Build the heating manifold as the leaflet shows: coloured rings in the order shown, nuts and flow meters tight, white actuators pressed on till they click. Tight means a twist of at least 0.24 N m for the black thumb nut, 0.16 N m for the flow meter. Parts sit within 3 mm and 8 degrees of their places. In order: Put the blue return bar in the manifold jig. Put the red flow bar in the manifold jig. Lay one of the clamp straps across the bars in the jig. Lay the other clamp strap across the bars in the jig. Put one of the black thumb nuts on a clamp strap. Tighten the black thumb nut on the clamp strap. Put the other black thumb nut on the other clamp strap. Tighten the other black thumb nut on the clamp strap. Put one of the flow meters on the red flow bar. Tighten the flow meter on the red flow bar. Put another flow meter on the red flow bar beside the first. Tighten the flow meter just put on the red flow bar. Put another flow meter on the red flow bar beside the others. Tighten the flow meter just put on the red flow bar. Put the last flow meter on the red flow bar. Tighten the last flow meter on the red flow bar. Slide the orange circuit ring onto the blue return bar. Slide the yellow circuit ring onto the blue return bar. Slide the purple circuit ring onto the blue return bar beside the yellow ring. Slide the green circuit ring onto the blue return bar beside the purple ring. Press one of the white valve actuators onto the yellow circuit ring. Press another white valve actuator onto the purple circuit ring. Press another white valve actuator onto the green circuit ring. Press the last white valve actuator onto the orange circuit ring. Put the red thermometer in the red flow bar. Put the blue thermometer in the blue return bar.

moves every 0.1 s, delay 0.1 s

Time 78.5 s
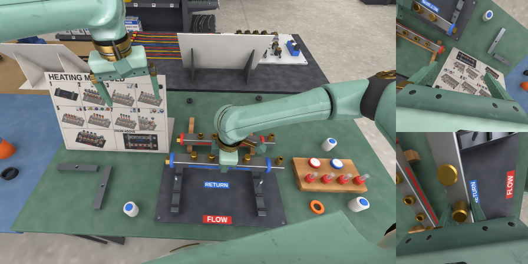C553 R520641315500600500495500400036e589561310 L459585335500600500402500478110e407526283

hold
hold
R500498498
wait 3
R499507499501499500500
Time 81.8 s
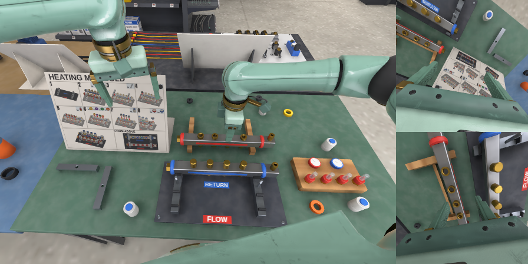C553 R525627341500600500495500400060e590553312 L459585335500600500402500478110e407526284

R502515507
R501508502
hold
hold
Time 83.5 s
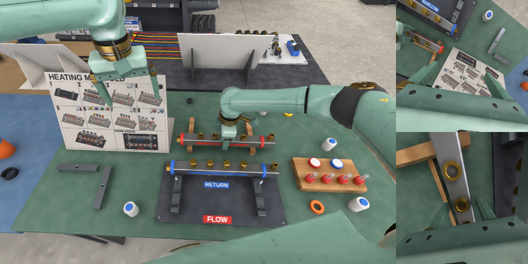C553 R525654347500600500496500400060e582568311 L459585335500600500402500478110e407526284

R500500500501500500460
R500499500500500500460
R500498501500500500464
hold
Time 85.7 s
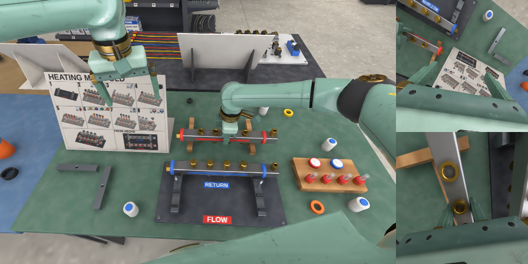C553 R525646347500600500496500400036e584563312 L459585335500600500402500478110e407526283

R497447479
R495462464499500500500
R494474452
R494487446
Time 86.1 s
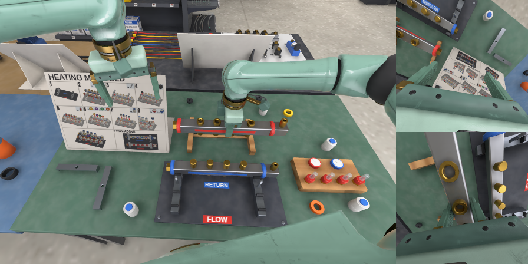C553 R524626338500600501495501400036e590552312 L459585335500600500402500478110e406526283

R493494444
R493497442499500500500
R494498442
R494501443
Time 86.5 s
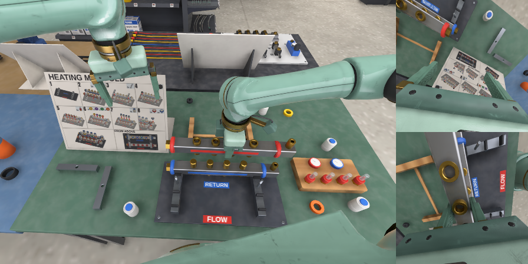C553 R521623316500600500495500400036e592550311 L459585335500600500402500478110e407526283

R494508445
R494522454
R496534465
R498535480
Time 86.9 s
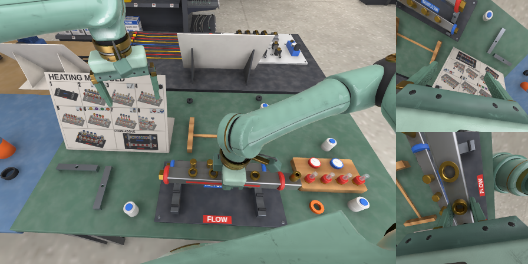C553 R519629294500600501495501400036e587556312 L459585335500600500402500478110e407526284

R500529492
R501516498
R500505499
hold
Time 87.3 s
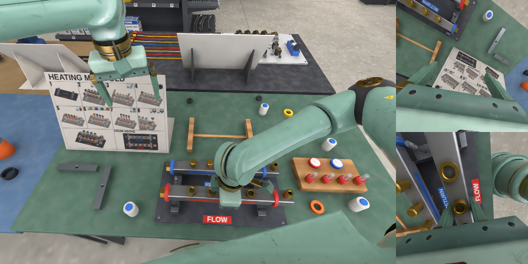C553 R518642288499600500495500400036e585566310 L459585335500600500402500478110e406526283

hold
hold
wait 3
R500497500500501499500
R500498499
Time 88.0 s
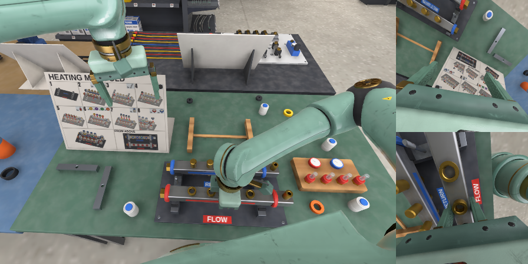C553 R518642288500600500495500400036e585566310 L459585335500600500402500478110e407526284

R500498499
hold
hold
R499506500501499501500
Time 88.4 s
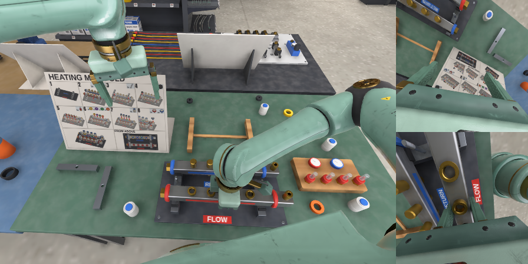C553 R518643288500600500494500400036e584566311 L459585335500600500402500478110e407526284

R498515500501498501500
R499515500
R500510500500499500500
R500508500
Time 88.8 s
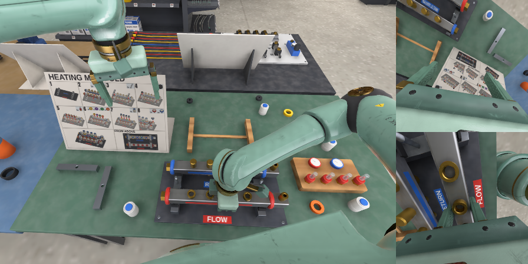C553 R517649289499600500496500400036e584570309 L459585335500600500402500478110e407526283

R500507500
R500503500
hold
hold
R500503500501500500514
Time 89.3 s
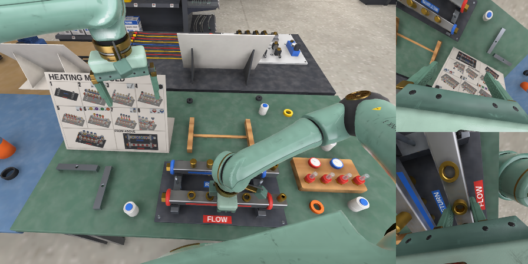C553 R517652289499600500497500400036e584571309 L459585335500600500402500478110e407526284

R500503500501500500512
hold
hold
hold
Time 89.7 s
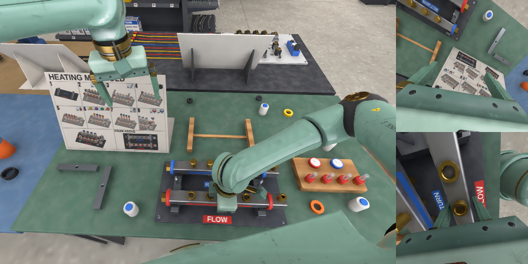C553 R517652289499600501497501400048e584572308 L459585335500600500402500478110e407526284

hold
R500489499 L491512493500501500460
R501477500 L481525485500502500460
R503463503 L474534480500503500460
R508455508 L471538479500504500474
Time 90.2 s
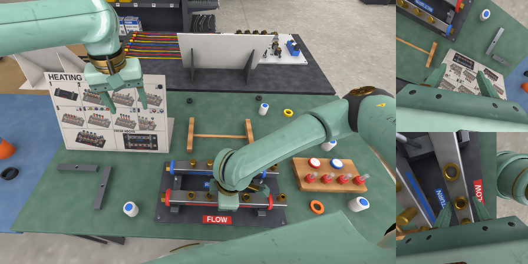C553 R518646289499600501497501400048e585569309 L453592331500600500402500480062e402529282

R519458519 L470539478500504500500
R529467529 L471539478500503500500
R534472534 L471539478500503500500
R535473536 L471539478500504500500
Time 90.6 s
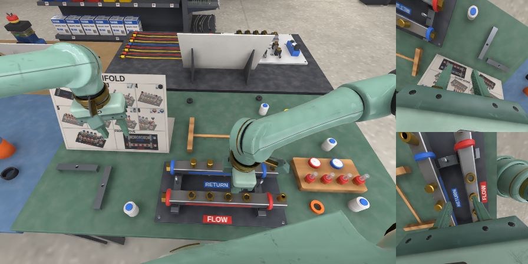C553 R527629298499600501497501400048e595556309 L441609322500600500401500486045e390539274

R534473536 L471539477500504500500
R534474536 L470539477500504500500
R535474537 L470539478500503500500
R534475535 L471539479500503500500
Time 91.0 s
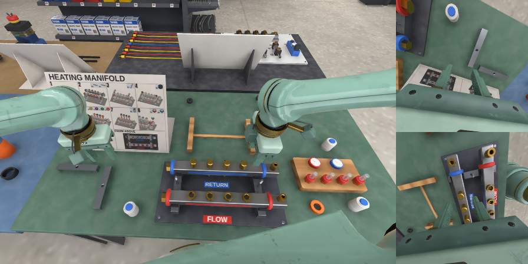C553 R542618314499600501497501400048e611546299 L428626313500600500400500492045e380549264

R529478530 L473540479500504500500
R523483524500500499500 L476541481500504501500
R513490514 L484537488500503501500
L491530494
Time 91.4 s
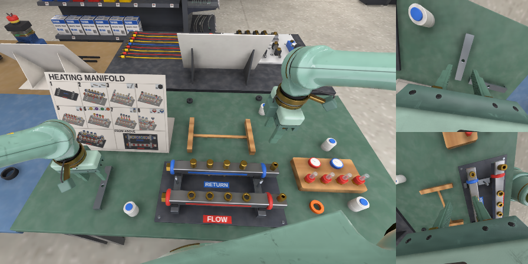C553 R553610326499600500497500400048e617542293 L417644305500600500400500497045e375557254

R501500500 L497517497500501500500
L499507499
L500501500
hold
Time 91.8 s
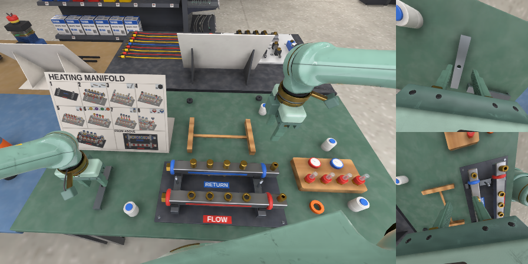C553 R554609326500600500497500400048e618542292 L416650304500600500400500498045e375562253

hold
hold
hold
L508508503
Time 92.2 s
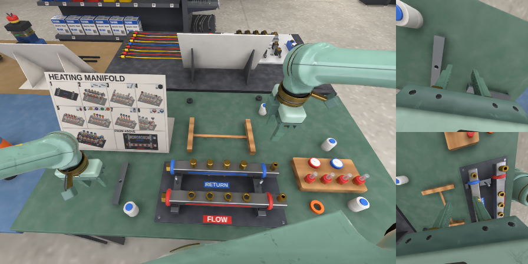C553 R554609326500600500497500400048e618542292 L416650304500600500400500498045e375562253

L515517505
L513520504
L505517501
L500511499
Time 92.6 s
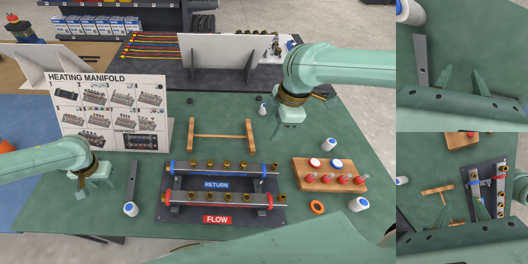C553 R554609326500600500497500400048e618542292 L420657305500600500400500498045e379565257

L499505499501500500460
L500501500501500500460
L500499500500500500460
L500498500500500500488
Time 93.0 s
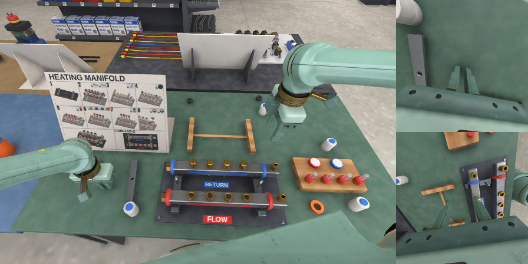C553 R554609326500600500497500400048e618542292 L420659305500600500400500498000e380567257

hold
hold
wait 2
L500500499500500500540
L500500499500500500540
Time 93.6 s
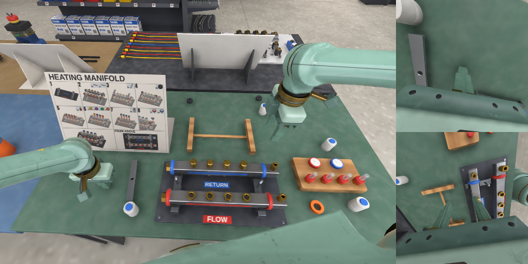C553 R554609326500600500497500400048e618542292 L420659305500600500400500498000e380567257

L500500500500500500539
hold
hold
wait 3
L500491499
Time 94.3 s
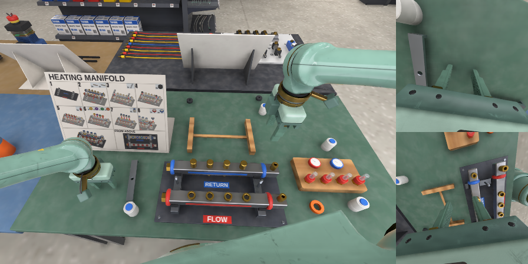C553 R554609326500600500497500400048e618542292 L420659306500600500400500498045e380567257

L500483499
L500479500
L501479500
L500485500
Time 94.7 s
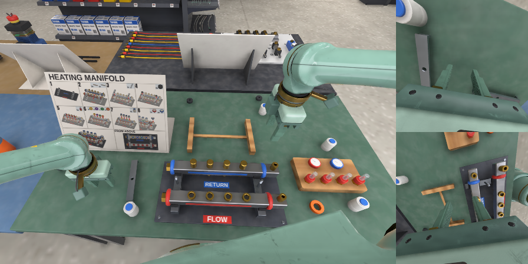C553 R554609326500600500497500400048e618542292 L420653305500600501400500498045e378564256

L500493500
L500498500
hold
hold
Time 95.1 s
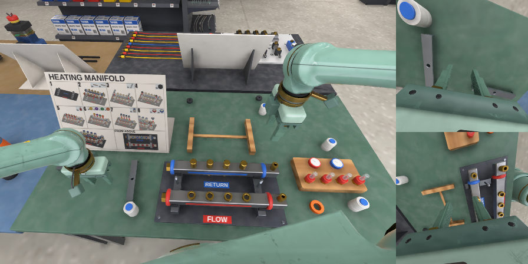C553 R554609326500600500497500400048e618542292 L420649305500600500400500498045e377562256

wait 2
L515495504500498500500
L531491508500497500500
L542489511500496500500
L543492511500496500500
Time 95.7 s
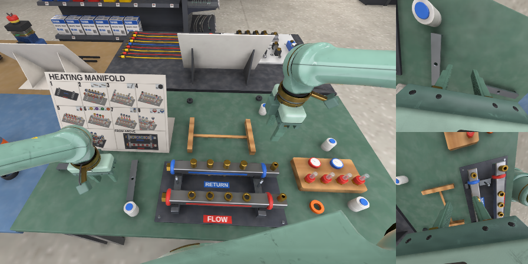C553 R554609326500600501497501400048e618542292 L427647307500600500400500496045e380562260

L532503509500497500500
L517514504500498499500
L507514501500499499500
L502507500
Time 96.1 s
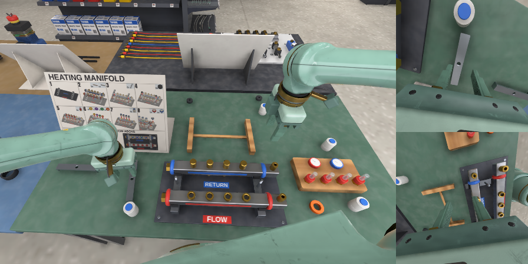C553 R554609326500600500497500400048e617542292 L440648311500600500400500491045e388565268

L501501500500500500500
hold
L500500500
hold
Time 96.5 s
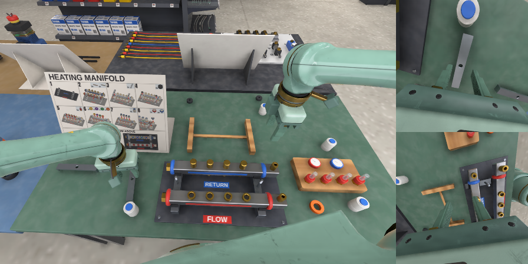C553 R554609326500600500497500400048e618542292 L441650311500600500400500491045e389566268

hold
hold
L502510499e504503503
L503520499
L503520500500501500500
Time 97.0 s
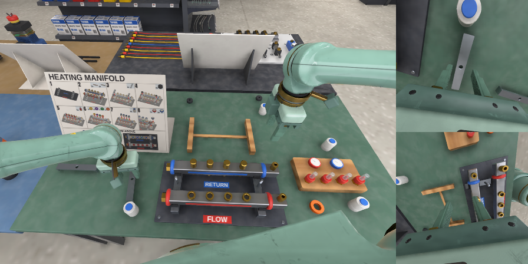C553 R554609326500600500497500400048e618542292 L441653311500600500400500491045e390566269

L501515500
L500509499
L500504499501500500460
L500500500501500500460
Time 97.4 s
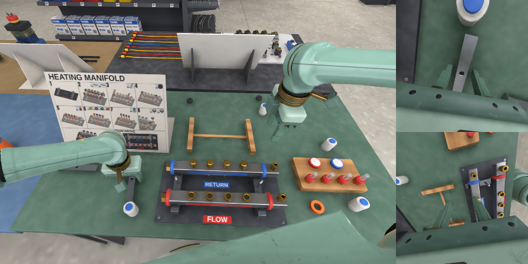C553 R554609326500600501497500400048e618542292 L442659311500600500400500492045e392570269

L500499500500500500463
hold
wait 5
L500498500
hold
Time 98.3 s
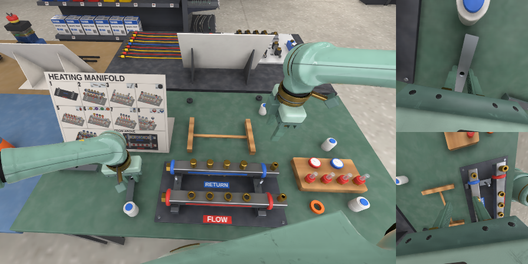C553 R554609326500600500497500400048e618542292 L442659311500600500400500492023e392570269

hold
hold
L501488499
L504477499500501500500
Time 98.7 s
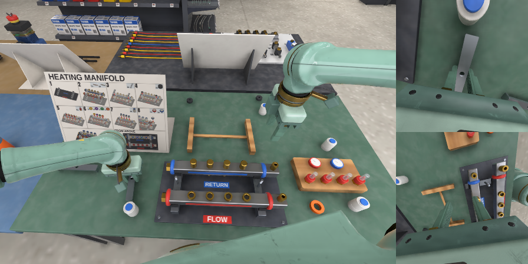C553 R554609326500600500497500400048e618542292 L442659311500600500400500492023e392570269

L515468497500502500500
L528464495500503500500
L538465493500504500500
L543469492499504500500
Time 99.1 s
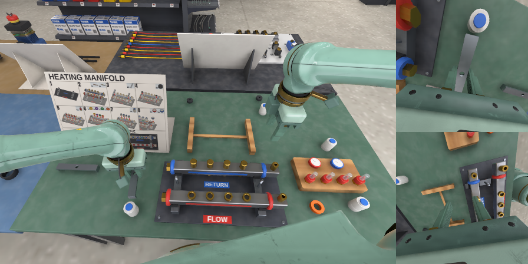C553 R554609326500600500497500400048e618542292 L450645309500600501400500495023e392564272

L546471492499504500500
L547471492500504500500
L546472491500504500500
L544477491500503500500
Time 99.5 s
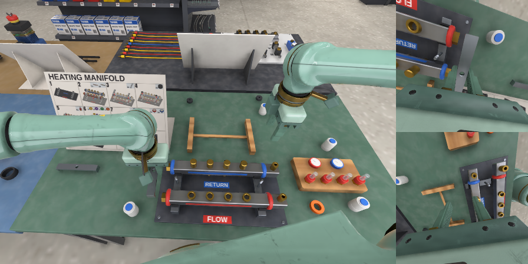C553 R554609326500600500497500400048e618542292 L469633306500600500400500501023e402558280

L533493494500503500500
L519510496
L508512498500501499500
L503506499
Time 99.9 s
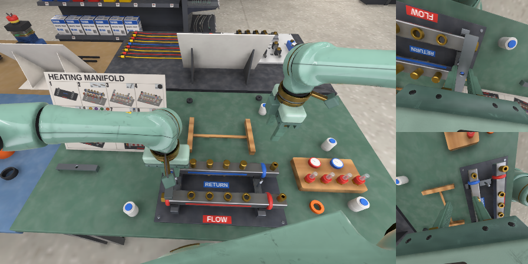C553 R554609326500600500497500400048e617542292 L481632303499600500400499504023e413557286

hold
hold
hold
hold
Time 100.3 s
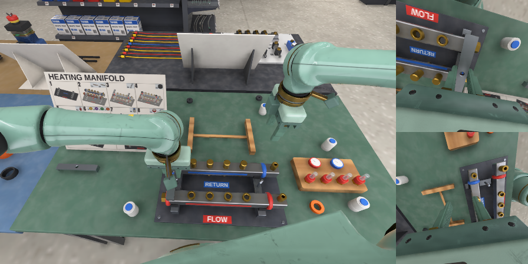C553 R554609326500600500497500400048e618542292 L481633303500600500400500505023e413558286

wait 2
L503509499
L505518500500501500500
L504519500
L501514499500500500500
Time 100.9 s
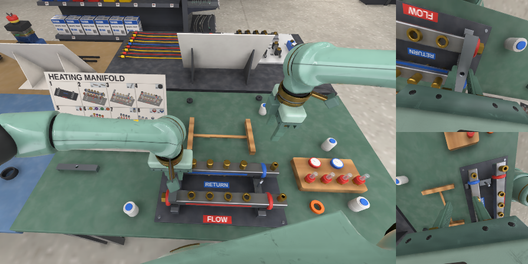C553 R554609326500600500497500400048e618542292 L483638303500600500400500505023e415561286

L500512499
L500511499
L500506499
hold
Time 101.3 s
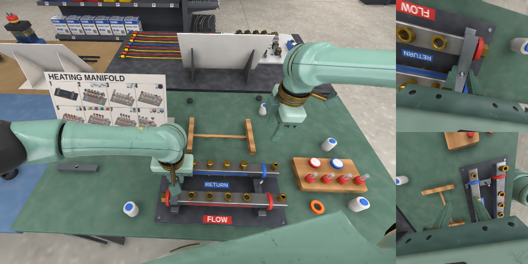C553 R554609326500600500497500400048e618542292 L483643303500600500400500505023e416565285

hold
L500500499500500500514
L500500499500500500512
hold
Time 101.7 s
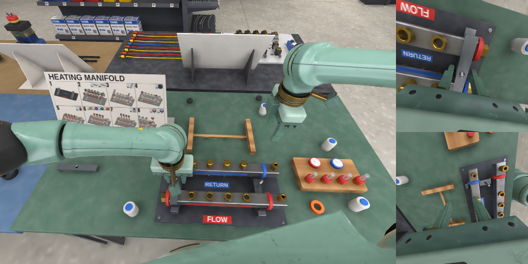C553 R554609326500600500497500400048e618542292 L483643303500600500400500505037e416565285

hold
hold
hold
L499489500500501500510
L497478500500504500500
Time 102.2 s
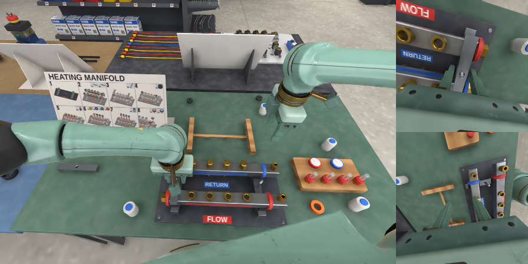C553 R554609326500600500497500400048e618542292 L483643303500600500400500505036e416565285

L487474503500510500500
L474477505500516500500
L463487507500519500500
L457498508500519500500
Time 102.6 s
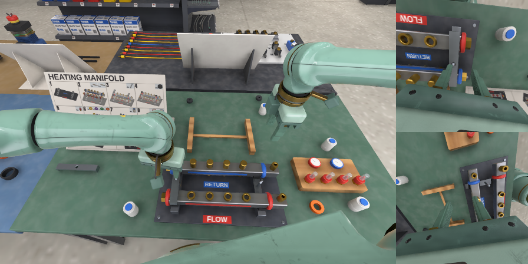C553 R554609326500600500497500400048e618542292 L475633305500600500403500523045e410559284

L455504508499520501500
L455504508500520501500
L455504508500519500500
L455504508500519500500
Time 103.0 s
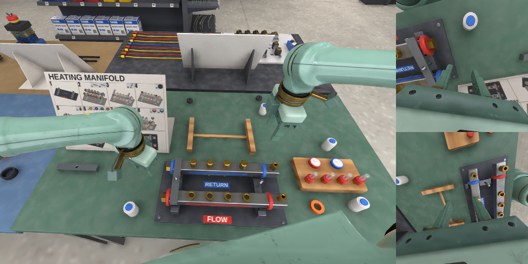C553 R554609326500600500497500400048e618542292 L456634309500600500413500550045e396558277

L455504508500519501500
L455504508500519501500
L455504508500520500500
L455504508500520500500
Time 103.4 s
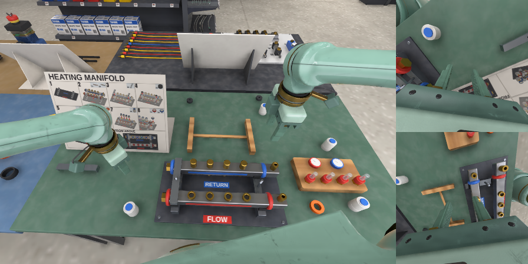C553 R554609326500600500497500400048e618542292 L437636313500600500431500572045e386559268

L455504508500520501500
L456504508500519501500
L456504508500519500500
L455504508501520500500
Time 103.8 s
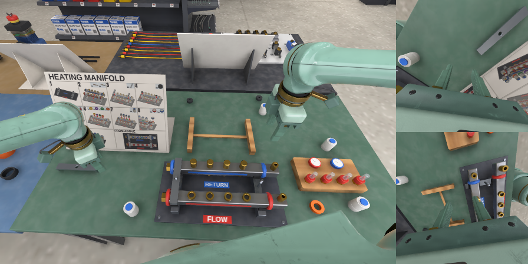C553 R554609326500600500497500400048e618542292 L418638317500600499455500589045e380559261

L454504508501520500500
L455504508500519501500
L457506508500519501500
L460510508500519500500
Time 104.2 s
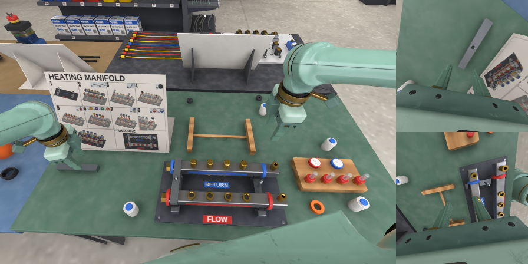C553 R554609326500600501497501400048e618542292 L399640321500600499482501598045e377560256

L471517505501517500500
L484522502501514501500
L493517501501508501500
L498508501
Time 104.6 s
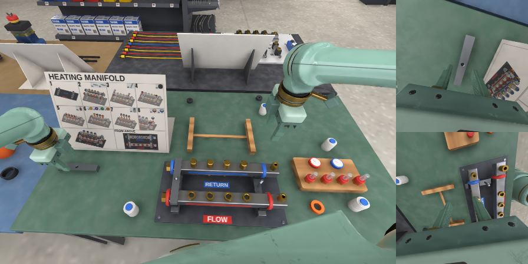C553 R554609326500600501497501400048e618542292 L388648323500600500505500600045e378564256

L500502500
hold
hold
hold
hold
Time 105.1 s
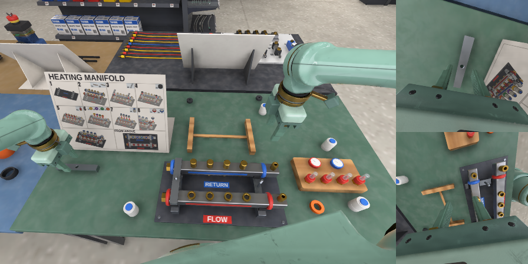C553 R554609326500600500497500400048e618542292 L388649323500600500505500600045e378566256

L501511500499500500500
L502522500
L503523500
L501518500
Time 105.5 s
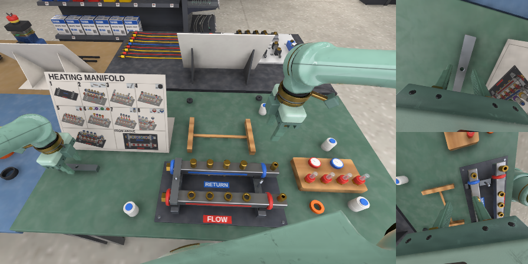C553 R554609326500600500497500400048e618542292 L388655323500600499505501600045e381568257

L500510500
L500505499500500500460
L500500500501500500460
L500499500501500500473
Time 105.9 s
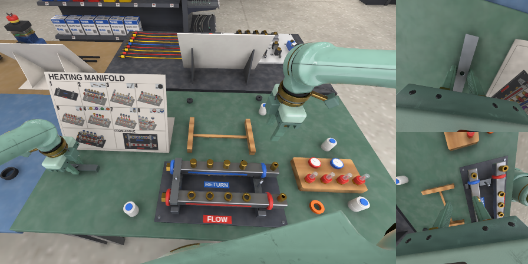C553 R554609326500600501497501400048e618542292 L388659323500600499505501600023e383571258

hold
hold
L502487499
L506476498
L519471493
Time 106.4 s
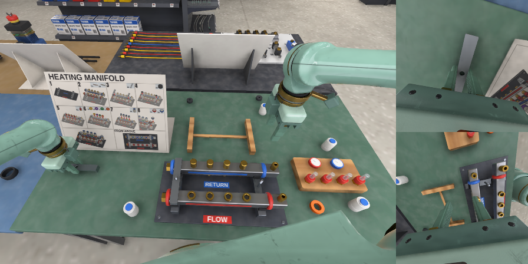C553 R554609326500600500497500400048e618542292 L389657323500600500505500600023e382570257

L535471487e489482494
L546475483
L551481481
L553484480
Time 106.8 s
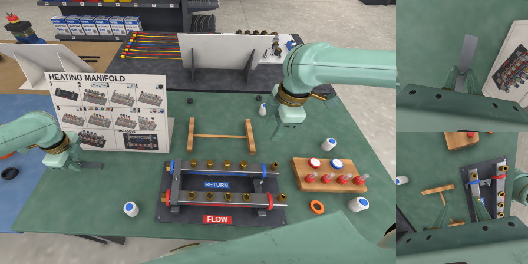C553 R554609326500600500497500400048e618542292 L401646318499600501505499600023e377564255

L552484481
L553484480
L553484480
L553485480
